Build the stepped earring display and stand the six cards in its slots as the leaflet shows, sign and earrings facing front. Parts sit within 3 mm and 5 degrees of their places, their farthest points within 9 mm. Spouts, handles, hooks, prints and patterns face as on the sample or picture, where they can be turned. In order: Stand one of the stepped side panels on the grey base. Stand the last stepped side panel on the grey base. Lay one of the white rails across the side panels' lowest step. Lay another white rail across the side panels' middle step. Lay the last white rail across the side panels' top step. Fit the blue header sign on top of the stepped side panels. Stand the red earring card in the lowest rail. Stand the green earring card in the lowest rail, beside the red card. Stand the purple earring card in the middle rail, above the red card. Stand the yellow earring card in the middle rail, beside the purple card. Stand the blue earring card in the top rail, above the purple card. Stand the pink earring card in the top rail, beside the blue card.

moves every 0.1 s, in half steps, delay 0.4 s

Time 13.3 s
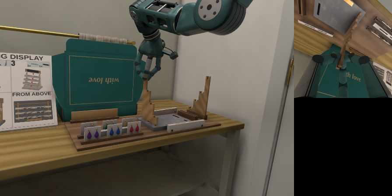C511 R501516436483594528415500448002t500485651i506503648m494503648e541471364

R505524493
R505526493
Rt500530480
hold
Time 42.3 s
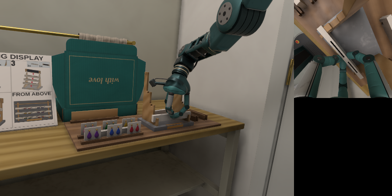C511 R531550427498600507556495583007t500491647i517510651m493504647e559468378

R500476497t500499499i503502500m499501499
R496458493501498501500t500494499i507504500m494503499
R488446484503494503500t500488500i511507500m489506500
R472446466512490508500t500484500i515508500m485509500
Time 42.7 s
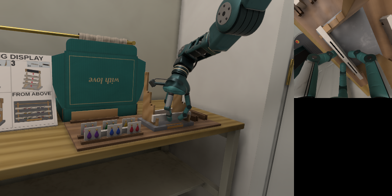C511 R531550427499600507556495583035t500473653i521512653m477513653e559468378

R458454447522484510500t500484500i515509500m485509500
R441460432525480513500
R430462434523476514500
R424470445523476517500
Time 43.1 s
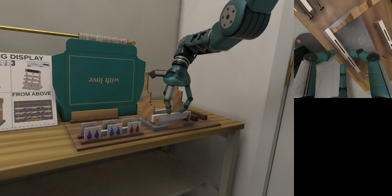C511 R529540425497600509554494584051t500466653i529517653m471517653e560471374

R424478461523478517500t500499500
R424484472523480520500
R424488482520480517500
R433494488503484503500
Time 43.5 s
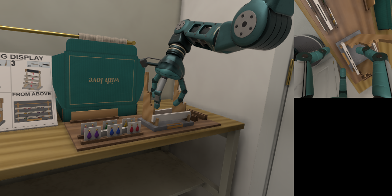C511 R516532413485596525542484589079t500453653i541524653m459524652e561479357

R441496494485488486500
R456498499476492476500
R472500501474494475500
R483502502476498476500
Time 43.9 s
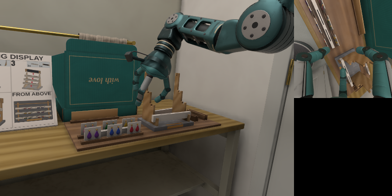C511 R502529408471589535533475591080t500452653i542524653m459524652e561481349

R489502499481498479500
R493502498487498485500
R496502498492500491500
hold
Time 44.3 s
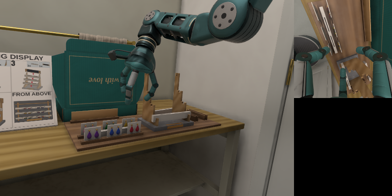C511 R492529407484597519523485596080t500452653i542524653m459524652e549475360

R500502500
hold
hold
hold
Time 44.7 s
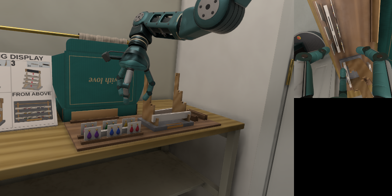C511 R491529406494599510522491597080t500452653i542524653m459524652e542469367

R500510500e499508501
R500526500e499524501
R500544500e499538501
R499552501e499542501
R499548501e499542501
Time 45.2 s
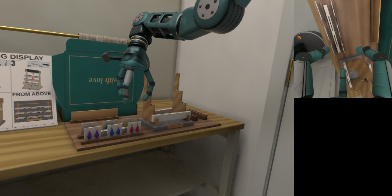C511 R491529406494599510522491597080t500452653i542524653m459524652e542469367

R500542500e499542501
R501534499e500542500
R501520499e500532500
Re500516500
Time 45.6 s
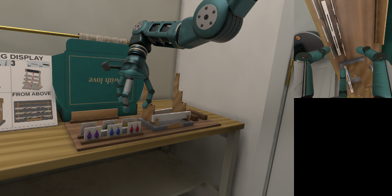C511 R491538406494599510522491597080t500452653i542524653m459524652e542476367

hold
hold
R500500500
R500500500
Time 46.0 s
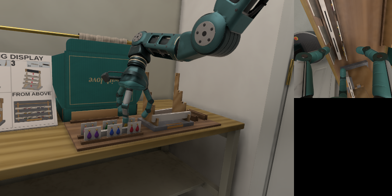C511 R491545406494599510522491597080t500452653i542524653m459524652e542484367

R502504496500496500500
R506508492500492500500
R509514489500488497500
R508520490500484497500
R505526493500482497500
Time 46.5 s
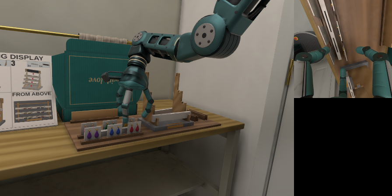C511 R491545406493599510521491597080t500452653i542524653m459524652e542484367

R503528497501482499500
R500530497501482499500
R499532496501484499500
R492526494501490499500
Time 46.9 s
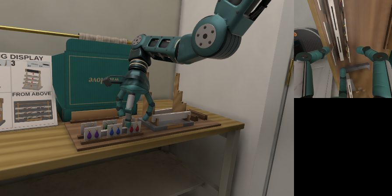C511 R493548404494599510512491599080t500452653i542524653m459524652e542485366

R485516492500494500500
R481506490
R481502488498500504500
R475498485497500505500
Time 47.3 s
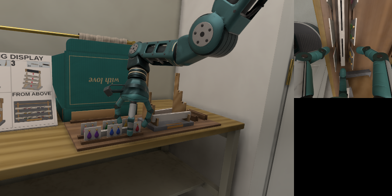C511 R493554403494599510500490600080t500452653i542524653m459524652e540484367

R468496480494498508500
R457494474494498511500
R449494468492498512500
R445494466492498512500
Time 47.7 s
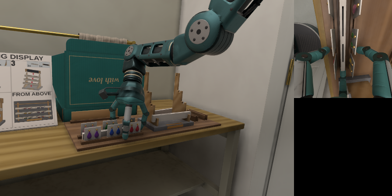C511 R489556401492599509498491600080t500452653i542524653m458524652e538483367

R444494464491498514500
R448494469492500512500
R456494472494500511500
R468496480495498510500
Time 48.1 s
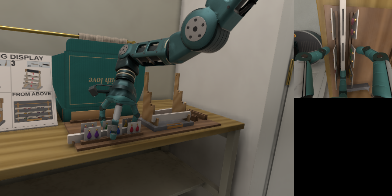C511 R479555395485599504497495600080t500452653i542524653m458524652e535481367

R481498488
R495492497
R503480503t500502500i498499500m501499500
R504458502500502500500t500508500i494496500m506496500
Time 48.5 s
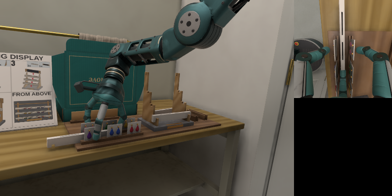C511 R470554389478597500497500600080t500452653i542524653m458524652e531479366

R499440499500506497500t500512500i489494500m510494500
R482442486500516494500t500512500i489494500m510494500
R463458474502528493500t500513500i489494500m510494500
R452478468503536492500t500513500i489494500m510494500
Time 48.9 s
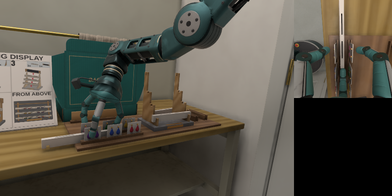C511 R468551388475597499496501600079t500453653i541524653m459524652e531479366

R451490466503538489500t500506500i494496500m510494500
R452500468505538490500t500505500i495497500m504497500
R455508468506538492500i496498500m504497500
R460522471506536495500t500507498i492496497m506497498
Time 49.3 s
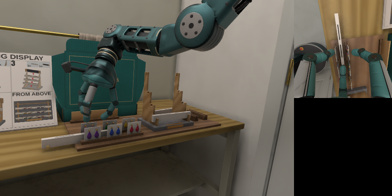C511 R463540385479598503511499599050t500468653i529517653m470517652e531481363

R464532475504530496500t500501500i498499500m501499500
R477534483504520499500m501500500
R488528492503510500500i502501501
R497520497t500499500
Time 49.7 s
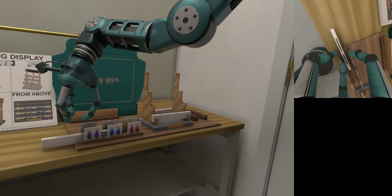C511 R453541378488599511537494593035t500475653i522513653m477513653e526479358

hold
hold
hold
hold
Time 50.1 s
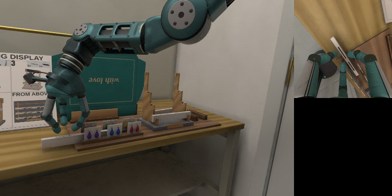C511 R449547375492599515549491587032t500476653i521512653m479512652e522478355

R503510500
R503522500500498500500
R504534499
R503536500500498500500t500502500i499499500m502499500
R503532500t500505498i493496497m506496497
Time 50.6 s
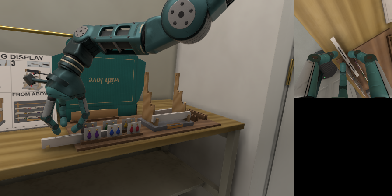C511 R449548375491598515548491587032t500476652i521512652m479512652e522478355

R500522500t500502500i499499500m501499500
Rt500506498i492495497m508496497
Rt500499501i502501501m498501501
Rm498501501
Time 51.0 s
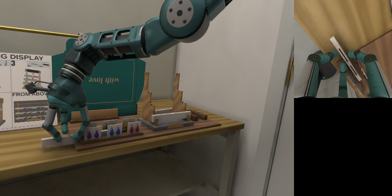C511 R450554375491599515547491588032t500476652i521512652m479512652e521477355

Rt500502501
hold
Rt500505500
Rt500505500
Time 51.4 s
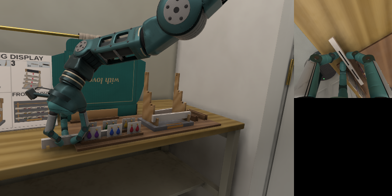C511 R450557375491599515547491588020t500481651i516509651m484509651e520476356

Rt500504500
Rt500505500
Rt500505500
Rt500505500
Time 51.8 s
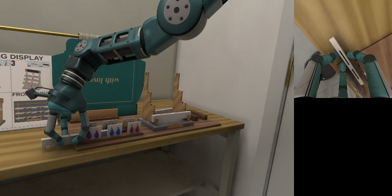C511 R450557375491599515547491588024t500483652i519511652m481511652e520476356

Rt500505500
Rt500501500
Rt500511493i484491492m515491492
Rt500522484i469482479m530483480
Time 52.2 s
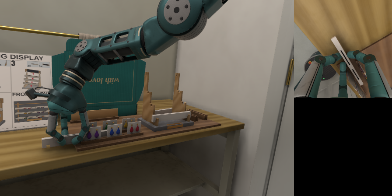C511 R450557375491599515547491588021t500488652i519511652m481511652e520476356

Rt500530477i462478468m537479469
Rt500527480m526485478
R500498500i462478469
R500492500t500526480i463479469
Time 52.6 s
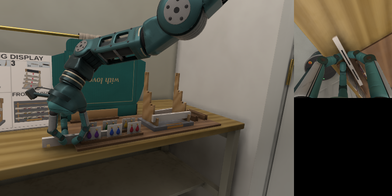C511 R450557375491599515547491588016t500492652i518510652m483510651e520476356

R500488500
R500486500
R500488500
hold
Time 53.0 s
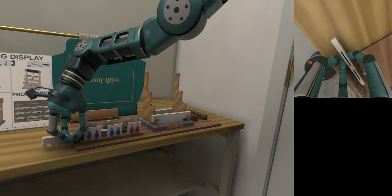C511 R450557375491599515547491588004t500496649i517510651m494504645e520476356

hold
hold
hold
hold
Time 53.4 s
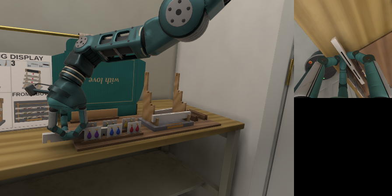C511 R450554375491599515547491588004t500496649i517510651m494504646e521477356

R500494500
R500480500e501484499
R501464499e501466499
R500452500e501454499
R501448499e503458500
R501450501e503458500
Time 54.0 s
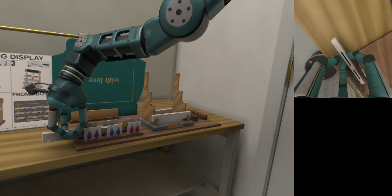C511 R450553375491599515547491588004t500496649i517510651m494504646e521477356

R501460501e499456501
R500478500e496460501
hold
hold
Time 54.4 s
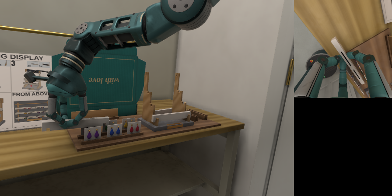C511 R450544375491599515547491588004t500496649i517510651m494504646e521469355

hold
hold
R501496501
R505490503
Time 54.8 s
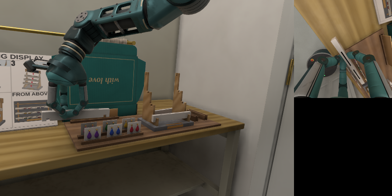C511 R450539375491599515547491588004t500496649i517510651m494504646e521462356

R515482508
R534474517
R554470527499500499500
R574470538
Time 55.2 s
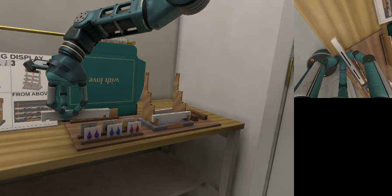C511 R450539375491599515547491588004t500496649i517510651m494504646e521462355

R588472547
R596476553500500497500
R598480555500502497500
R596484556500502500500
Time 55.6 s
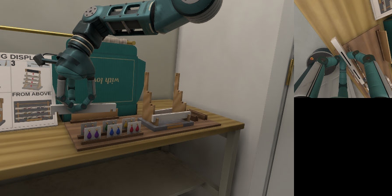C511 R456534378491599514547492588004t500496649i517510651m494504646e528467355

R595488560501500501500
R590490564505500503500
R590494567510502505500
R588496571514502506500
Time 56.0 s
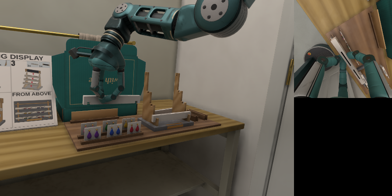C511 R476529389492599514548492588004t500496649i517510651m494504646e541474356

R584500575515502508500
R578506578511500503500
R572512580506502497500
R562516578495502488500
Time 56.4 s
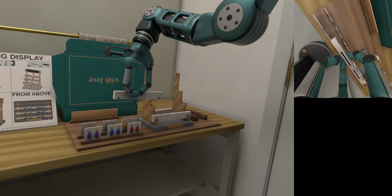C511 R495527402488598517548490587004t500496649i517510651m494504646e552477357

R553522568484502482500
R536524549480500483500
R521524529482500486500
R511518512490500492500
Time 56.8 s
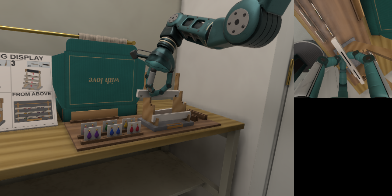C511 R511528418485596524549486586004t500496649i517510651m494504646e558477361

R505512503496502496500
R501506499
R499502499500500500500
hold
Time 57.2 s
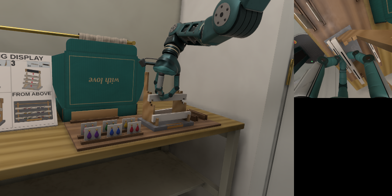C511 R520532428495599514548491587004t500496649i517510651m494504646e555469375

hold
hold
hold
R500506500
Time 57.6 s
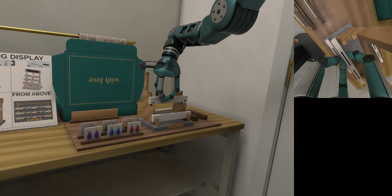C511 R521535429498599510549492587004t500496649i517510651m494504646e554468377

R500512497
hold
R500504500
hold
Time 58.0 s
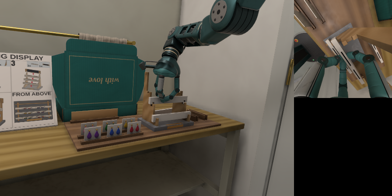C511 R521535429497599510549492587004t500496649i517510651m494504646e554468377

hold
hold
hold
R501500499
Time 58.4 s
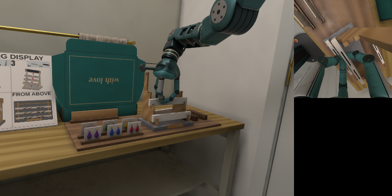C511 R521536429498599510549492587004t500496649i517510651m494504646e554468377

R501504499499500501500
R501506499
R500508500
R500510500
R500510500
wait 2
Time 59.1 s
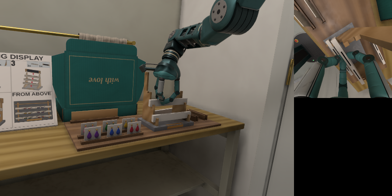C511 R521537429497599510549493587004t500496649i517510651m494504646e555468378

hold
hold
hold
R500500500
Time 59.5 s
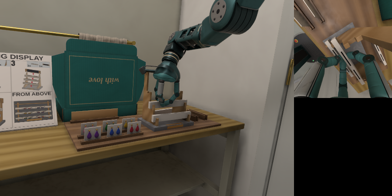C511 R521539429497599510549493587004t500496649i517510651m494503646e554468378

R500504500
R500508500
R499510499
R500512500
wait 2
R500504500500500500500
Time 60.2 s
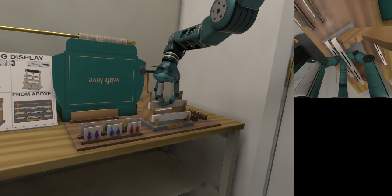C511 R521539429497599510549493587004t500496649i517510651m494503645e554467378

R500500500i463479470
R500500500t500517488i470483480m517490488
Rt500499498i486492494m502499500
Rt500486502i499500501m490506506
Rt500484503i501500502m489507507
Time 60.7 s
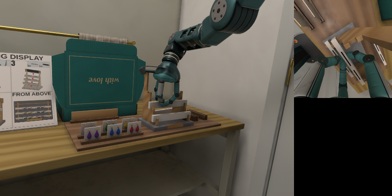C511 R521539429497599511549492587004t500496649i517510651m494503645e554468378

Rt500486503m488507506
R500500500t500494502
R500488500m498501501
R501476499t500498500i502501500m497502500
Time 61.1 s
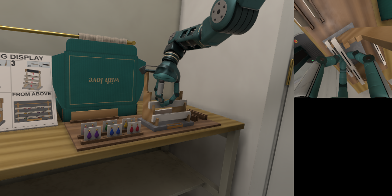C511 R521539429496599511549493587008t500491650i517510652m493504647e555468378

R501464499503498503500t500497500i503502500
R501460499507498505500i503502499
R501468501514496506500i501501499
R501478501521494508500
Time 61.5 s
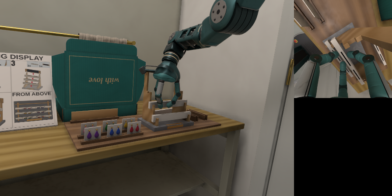C511 R521538429497599510549493587026t500478653i518511653m482511653e555468378

R501484501529490511500
R503484503533488513500
R503486503535488515500
R503488503535488512500
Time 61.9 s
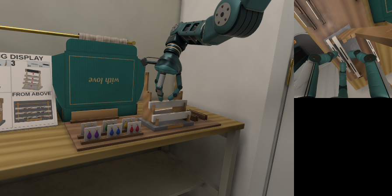C511 R521531429493599515547490587032t500476653i521512653m480512652e556471374

R503490503536486510500
R503488506538486509500
R503490506536486508500
R503490506537486505500
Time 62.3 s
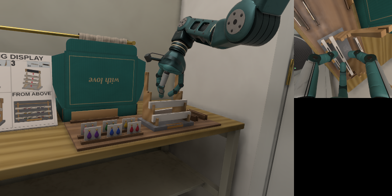C511 R521527430483592536542474587032t500476653i521512652m479512653e561477363

R503490506537486502500
R502488509537486499500
R501488510537486496500
R502488511537484493500
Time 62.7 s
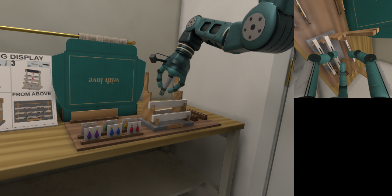C511 R521525432472578556536455581032t500476653i521512652m479512653e565481352

R502486511535484488500
R502486514531484483500
R502484517527484479500
R502484517523484474500
